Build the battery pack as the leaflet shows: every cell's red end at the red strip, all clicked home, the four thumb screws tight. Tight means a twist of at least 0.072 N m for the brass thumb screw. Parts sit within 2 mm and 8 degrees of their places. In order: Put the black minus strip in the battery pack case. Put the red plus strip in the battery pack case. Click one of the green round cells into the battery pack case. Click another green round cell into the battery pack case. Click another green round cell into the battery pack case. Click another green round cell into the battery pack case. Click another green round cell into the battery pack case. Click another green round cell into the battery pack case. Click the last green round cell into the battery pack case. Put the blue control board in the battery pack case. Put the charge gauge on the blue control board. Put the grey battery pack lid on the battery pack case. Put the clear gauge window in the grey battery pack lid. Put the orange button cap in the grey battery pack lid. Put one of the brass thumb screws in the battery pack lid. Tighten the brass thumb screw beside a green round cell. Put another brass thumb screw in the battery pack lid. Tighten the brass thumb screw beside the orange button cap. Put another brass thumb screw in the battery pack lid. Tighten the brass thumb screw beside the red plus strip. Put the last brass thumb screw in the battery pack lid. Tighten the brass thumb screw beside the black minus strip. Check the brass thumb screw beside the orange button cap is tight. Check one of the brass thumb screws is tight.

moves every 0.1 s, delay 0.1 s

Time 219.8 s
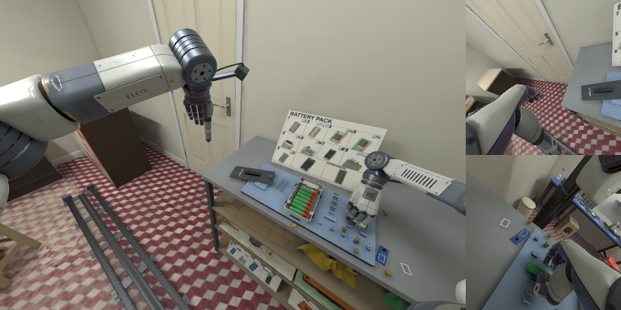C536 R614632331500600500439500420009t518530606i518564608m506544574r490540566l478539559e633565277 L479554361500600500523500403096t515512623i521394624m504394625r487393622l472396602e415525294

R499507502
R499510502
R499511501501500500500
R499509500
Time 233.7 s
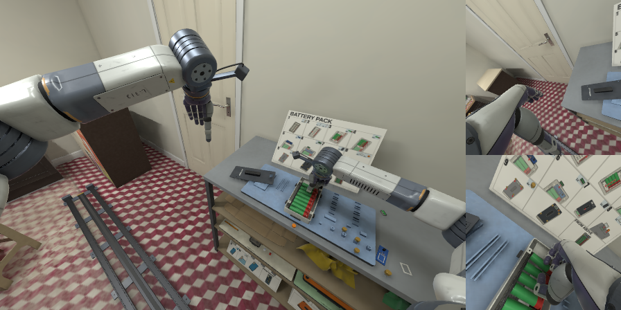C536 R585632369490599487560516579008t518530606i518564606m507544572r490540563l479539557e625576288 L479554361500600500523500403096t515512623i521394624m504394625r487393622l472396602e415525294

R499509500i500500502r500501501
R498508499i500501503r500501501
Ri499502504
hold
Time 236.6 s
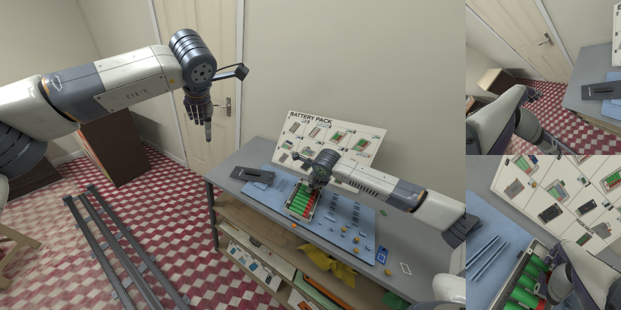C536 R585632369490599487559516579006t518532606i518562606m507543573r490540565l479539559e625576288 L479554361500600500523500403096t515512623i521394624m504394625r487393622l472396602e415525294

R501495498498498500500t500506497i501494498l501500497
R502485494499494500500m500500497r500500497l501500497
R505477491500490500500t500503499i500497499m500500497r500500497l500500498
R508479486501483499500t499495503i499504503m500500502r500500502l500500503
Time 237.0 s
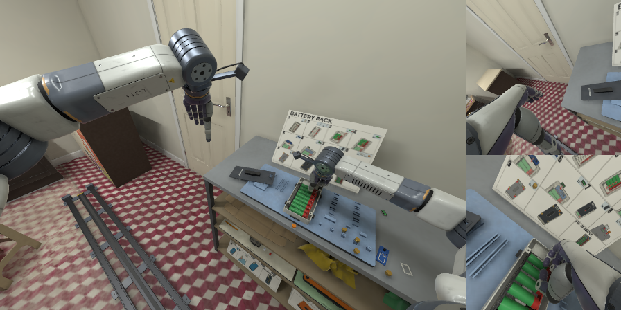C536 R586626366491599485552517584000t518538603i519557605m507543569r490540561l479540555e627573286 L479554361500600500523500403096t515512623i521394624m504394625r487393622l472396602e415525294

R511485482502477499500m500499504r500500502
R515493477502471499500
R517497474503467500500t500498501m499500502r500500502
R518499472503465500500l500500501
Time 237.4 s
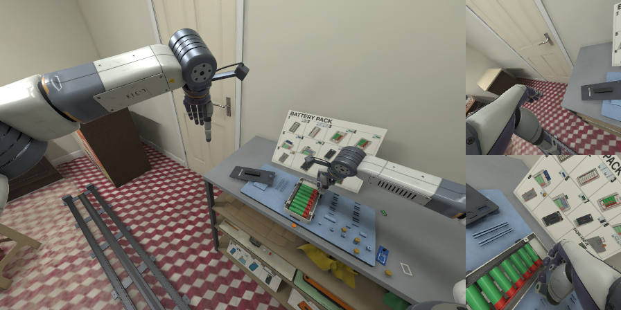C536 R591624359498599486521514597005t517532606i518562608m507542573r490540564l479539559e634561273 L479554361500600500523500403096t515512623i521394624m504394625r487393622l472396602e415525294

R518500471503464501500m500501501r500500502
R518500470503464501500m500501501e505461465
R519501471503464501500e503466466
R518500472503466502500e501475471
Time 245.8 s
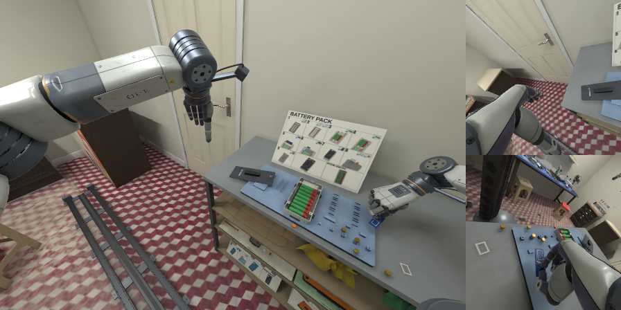C536 R624624334499600501400499501000t517535606i519553607m506544568r491541559l479541554e637554261 L479555361500600500523500403096t515512623i521394624m504394625r487393622l472396602e415525294

R465500549502534497500t500503499r499500501l500500501
R466500549501534497500r499501500
R465500550501534496500t501504499i501497499m500500499l500500499
R466500549500534496500m500501498r500501498
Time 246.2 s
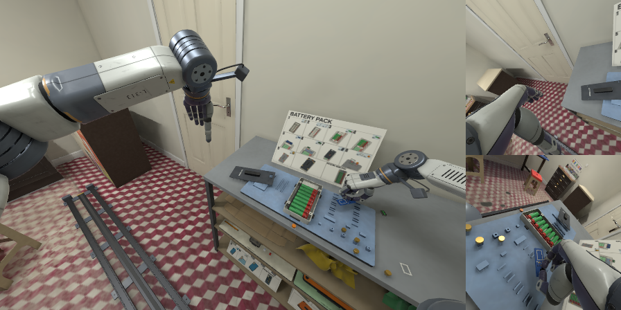C536 R611624353504600501410504544000t517536606i519554608m506544567r490542560l478541554e636556267 L479555361500600500523500403096t515512623i521394624m504394625r487393622l472396602e415525294

R466501548500533496500t501504498i501496498
R468502547500532497500m500500498l500500499
R472506540500527497500m500500499
R480511530500520498500
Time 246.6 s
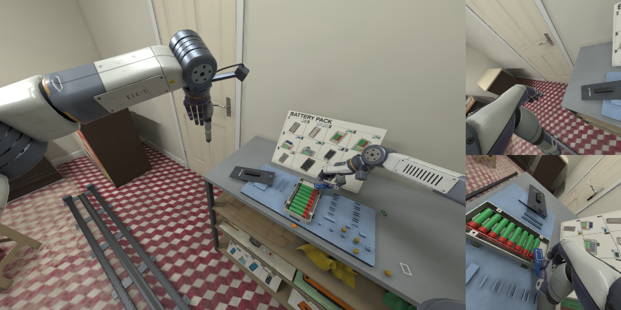C536 R599625371508600497436508577000t517536606i519553608m506544565r490542558l478541553e633562277 L479555361500600500523500403096t515512623i521394624m504394625r487393622l472396602e415525294

R488514519501513498500
R495513509
R498510503500502499500t500503499i500497499
Rt500502499m500500501l501500500
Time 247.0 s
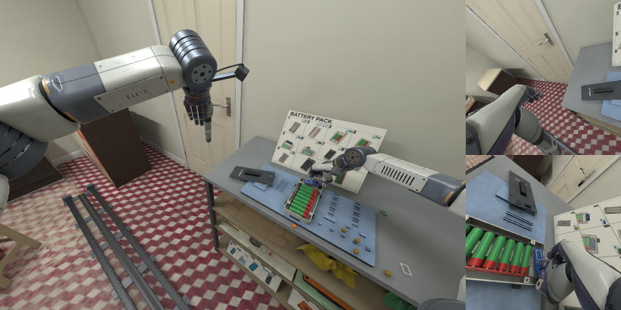C536 R595630376509599496446508584000t517536606i519553608m506544565r490542558l478541553e630564282 L479555361500600500523500403096t515512623i521394624m504394625r487393622l472396602e415525294

R500502500m500500502r500500501l501500501
R500501500501500500500
Rm500500502r500499502l500500501
hold
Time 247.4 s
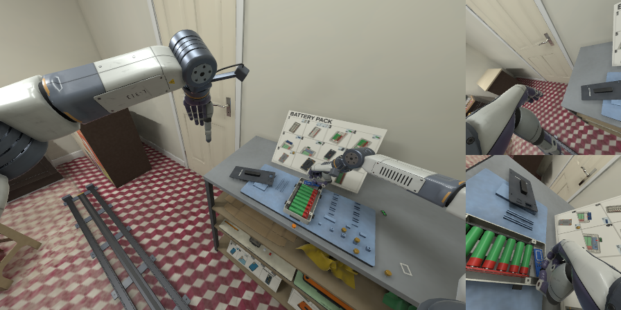C536 R595631376509600496446508584000t517536606i519553608m506544567r490542559l478541554e630564282 L479555361500600500523500403096t515512623i521394624m504394625r487393622l472396602e415525294

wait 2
R500500500500501500500
hold
R500501500500503500500
R500503500499505500500
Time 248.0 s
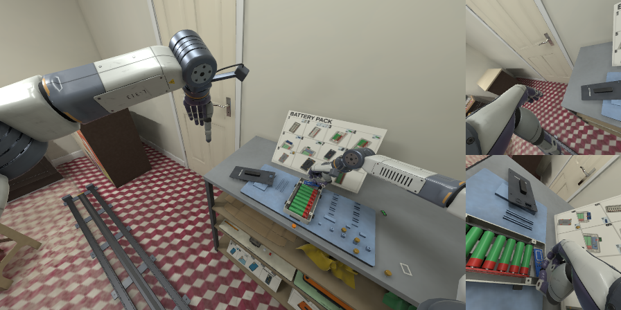C536 R595631376509600496447508585000t517536606i519553608m506544567r490541560l478541554e630564282 L479555361500600500523500403096t515512623i521394624m504394625r487393622l472396602e415525294

R500505499499507501500
R499505499499508501500
R499505499500508501500
R499504499500506500500
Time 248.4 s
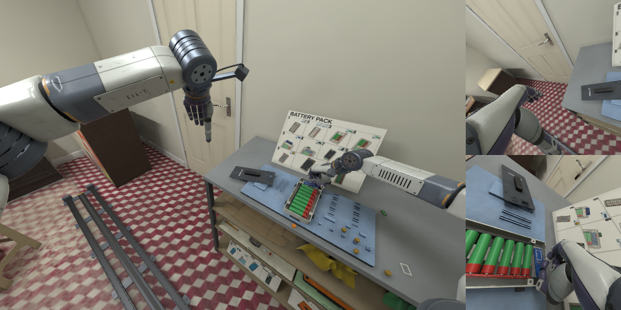C536 R595632375508600494455509589000t517536606i519553608m506544567r490541560l478541554e630565282 L479555361500600500523500403096t515512623i521394624m504394625r487393622l472396602e415525294

R500505499500504500500
R500506499e500497502
hold
R501507499t501503499
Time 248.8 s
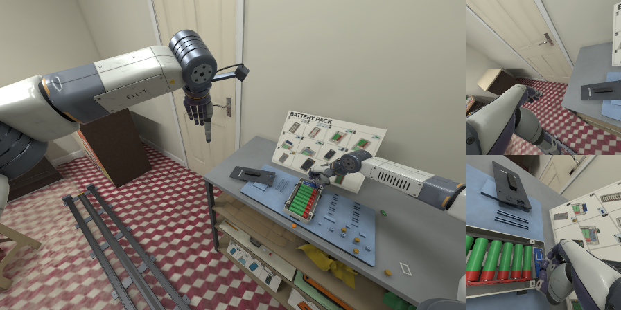C536 R595632376507600495460507591000t517536606i519553608m506544567r490541560l478541554e631563282 L479554361500600500523500403096t515512623i521394624m504394625r487393622l472396602e415525294

Rt501504499m500500499r500501499
hold
Rt501505498m500500498r500501498l501500499
hold
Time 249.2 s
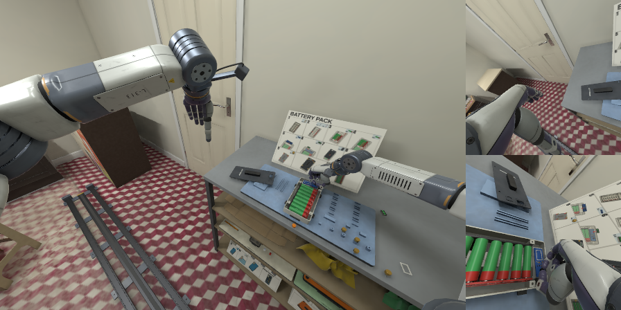C536 R595632376507600495460507591000t517536606i519553607m506544567r490542559l478541554e631563282 L479554361500600500523500403096t515512623i521394624m504394625r487393622l472396602e416525294

hold
Rm500500499r500500499l500501499
R501505499
R501501499
R500499499498501500500
R500499499498503500500
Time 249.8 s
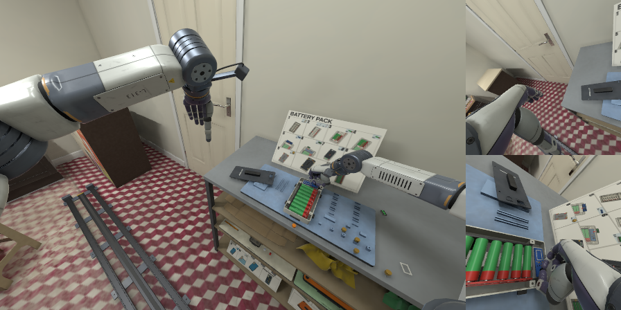C536 R595632375507600495460508591000t517536606i519553608m507544565r490542558l478542552e631563282 L479554361500600500523500403096t515512623i521394624m504394625r487393622l472396602e415525294

R499499499499504500500t501503499
Rt500502499i500498499m500500501r500500501l500499501
R499500499m500500502
R500501500r500499502l501499502
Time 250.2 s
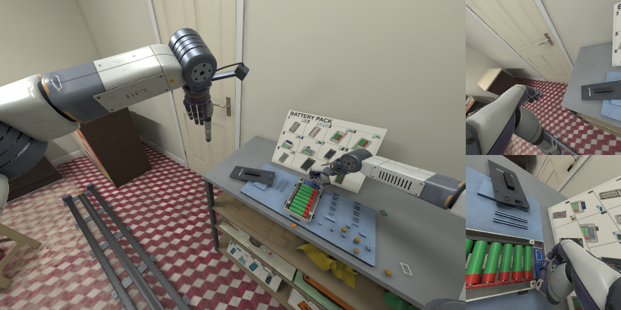C536 R595632375506600493463509593000t517536606i519554608m507544565r490542558l478541553e631563282 L479554361500600500523500403096t515512623i521394624m504394625r487393622l472396602e415525294

R500502500t501502499m500500502
hold
hold
R500502500
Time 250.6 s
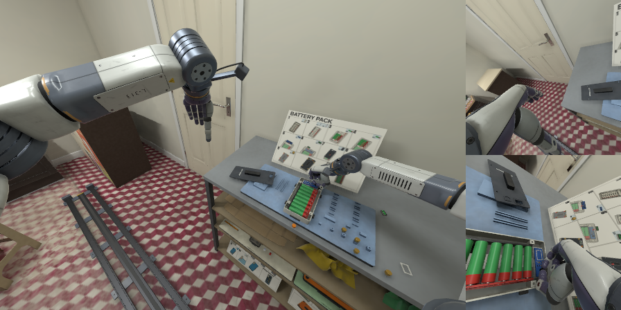C536 R595632375506600493463508593000t517536606i519554608m507544567r490541560l479540554e631563282 L479554361500600500523500403096t515512623i521394624m504394625r487393622l472396602e415525294

hold
hold
R500502500
Rt500503499
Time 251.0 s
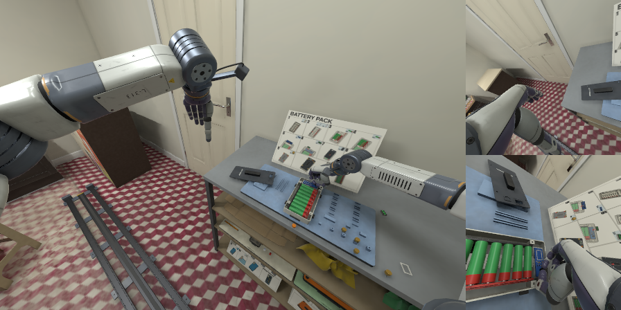C536 R595632375506600494463508593000t518536606i519553608m507544567r490541560l479540554e631563282 L479554361500600500523500403096t515512623i521394624m504394625r487393622l472396602e415525294

R500503500i500497499
Rt501504498i501497498m500500499r500501499l500500499
Ri501496498m500500498
Rr500501498l500501499
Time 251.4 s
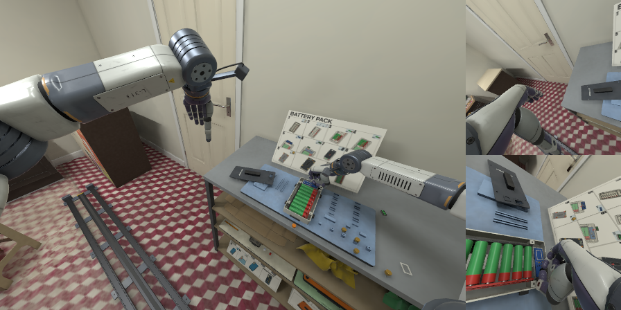C536 R595632375506600494463508593000t518536606i519553608m507544566r490542559l479541553e631563282 L479554361500600500523500403096t515512623i521394624m504394625r487393622l472396602e415525294

Rl500501499
Rt500504498m500500499
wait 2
R500501500
R500499500
hold
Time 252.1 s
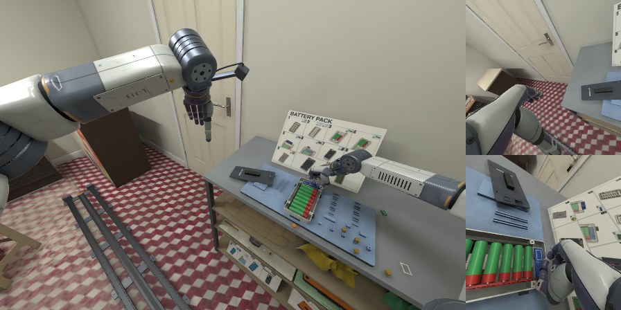C536 R595632375506600494463508593000t517536606i519553608m507544565r490542558l478541553e631563282 L479554361500600500523500403096t515512623i521394624m504394625r487393622l472396602e415525294

R500499500i500497499
Rt501502499i500498499m500500501
Rm500500502r500499501l500499501
Rr500499502
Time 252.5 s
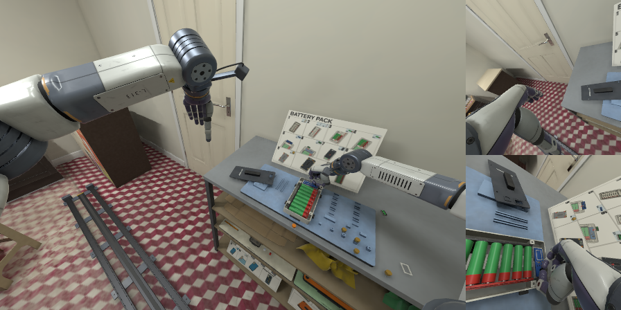C536 R594632375506600493463509593000t517536606i519553608m507544566r490542558l478541553e631563282 L479554361500600500523500403096t515512623i521394624m504394625r487393622l472396602e415525294

R500501501m500500502l500499502
hold
R500502500
hold
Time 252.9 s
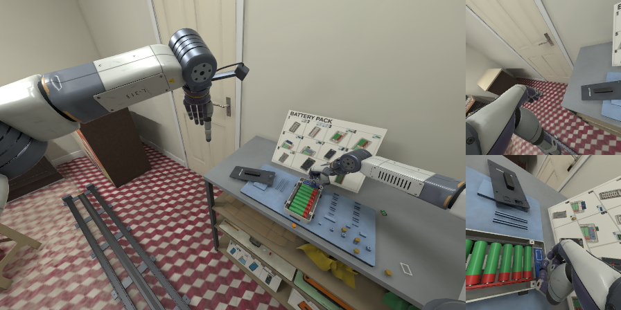C536 R594632375506600493463509593000t518536606i519553608m507544567r490541560l478540555e631563282 L479554361500600500523500403096t515512623i521394624m504394625r487393622l472396602e415525294

hold
hold
R500502500
hold
hold
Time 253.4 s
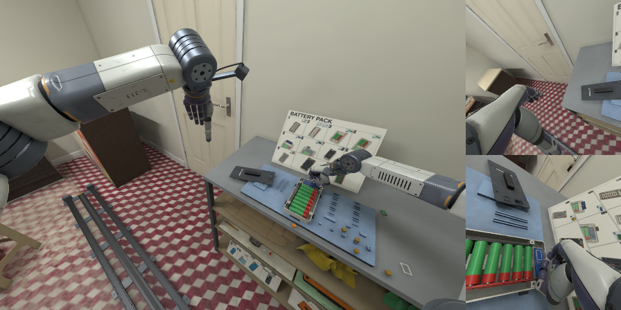C536 R594632375506600494463508593000t518536606i519553608m507544567r490541560l478540555e631563282 L479554361500600500523500403096t515512623i521394624m504394625r487393622l472396602e415525294

hold
R500503500t500503499l501500500
Rt500504499i500497499m500500499l501500499
Ri501497498r500501499
Ri501496498m500500498r499501498l500501498
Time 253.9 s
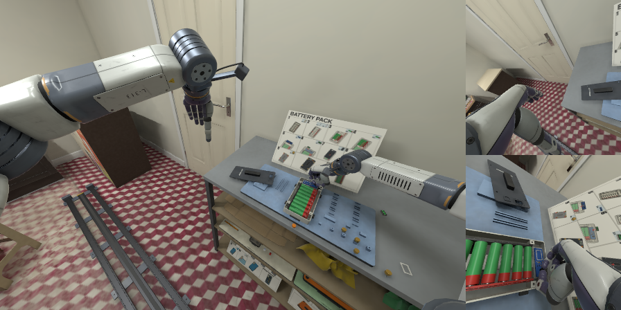C536 R594632375506600494463508593000t517536606i519553608m507544567r490541560l479540554e631563282 L479554361500600500523500403096t515512623i521394624m504394625r487393622l472396602e415525294

Rt501504498
hold
Rm500501499r500500499
hold
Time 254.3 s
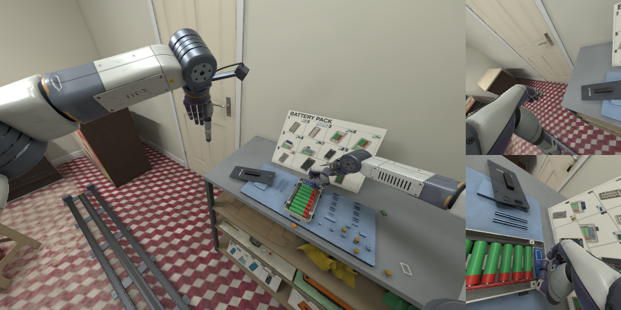C536 R594632375506600494463508593000t517536606i519553608m507545565r490542558l478541552e631563282 L479554361500600500523500403096t515512623i521394624m504394625r487393622l472396602e415525294

R500502500
R500501500
R500499500
hold
R500499500500501500500i500497499
Rt501503499i500498499m500499501r500500501l500500501
R500500499500501500500m500499502r500500502
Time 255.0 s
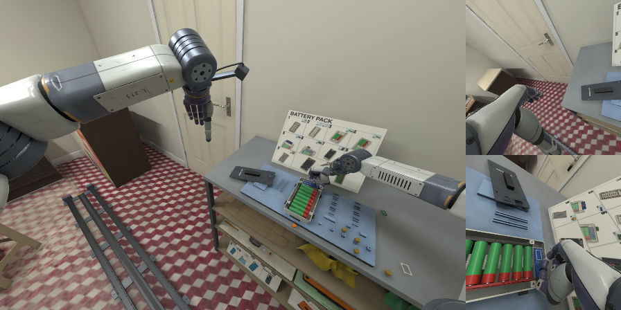C536 R594632375506600493464508593000t517536606i519553608m507545565r490542558l478541553e631563282 L479554361500600500523500403096t515512623i521394624m504394625r487393622l472396602e415525294

Rl501499502
R500501500m500500502
hold
R500501501
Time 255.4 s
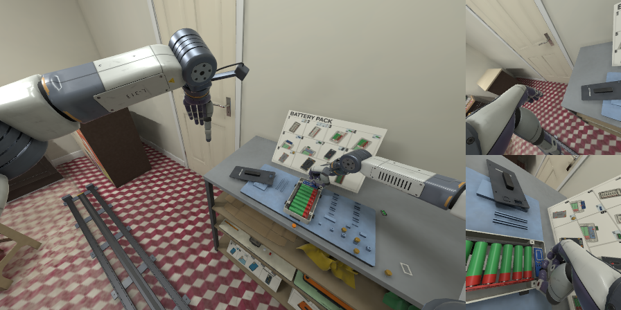C536 R594632375506600493464509593000t517536606i519553608m507544567r490542560l479540554e631563282 L479554361500600500523500403096t515512623i521394624m504394625r487393622l472396602e415525294

hold
R500501500
R500502500
hold
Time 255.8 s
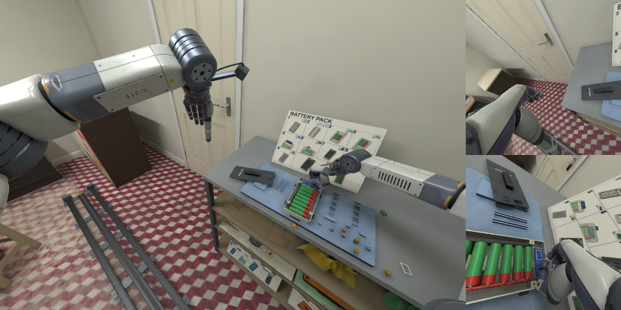C536 R594632375506600493464508593000t517536606i519553608m507544567r490542560l479540554e631563282 L479554361500600500523500403096t515512623i521394624m504394625r487393622l472396602e415525294

hold
R500502499
hold
R500503500
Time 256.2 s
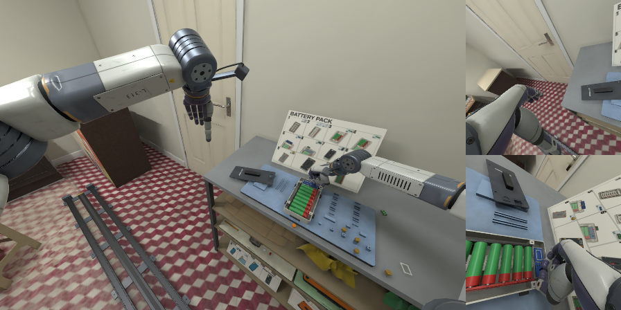C536 R594632375506600494464508593000t517536606i519553608m507544567r490542560l479540554e631563282 L479554361500600500523500403096t515512623i521394624m504394625r487393622l472396602e415525294

Rt500504498i500497498m500500499l500500499
Ri501497498r500500499l500501499
Rm500500498r500500498
Rt501504498l500501499
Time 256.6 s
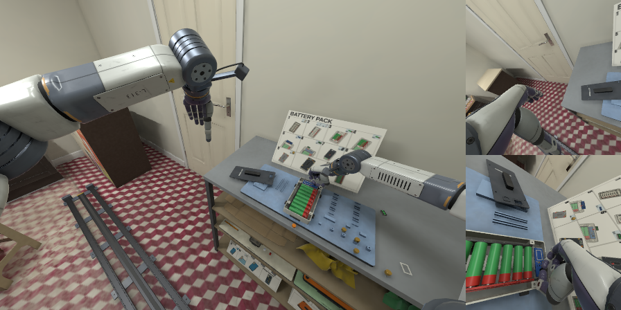C536 R594632375506600494464508593000t517536606i519553607m507544567r490542559l478541554e631563282 L479554361500600500523500403096t515512623i521394624m504394625r487393622l472396602e415525294

hold
Ri500497499l500500499
R500501500t500502499i500499499
R500500500t500499500i500501500l500500501
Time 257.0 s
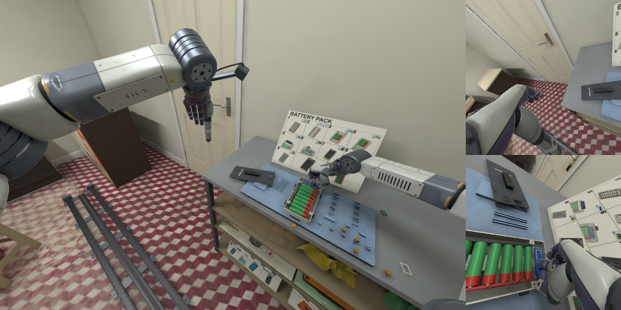C536 R594632375506600494464508593000t517536606i519553608m507544565r490542558l478541553e631563282 L479554361500600500523500403096t515512623i521394624m504394625r487393622l472396602e415525294

R500499502t500498500i500502500l500500501
Rt500496500i500504500
R499497503t500493502i499509500m500500503r500500502l500500502
R499495502t500495500m500500506r500499504
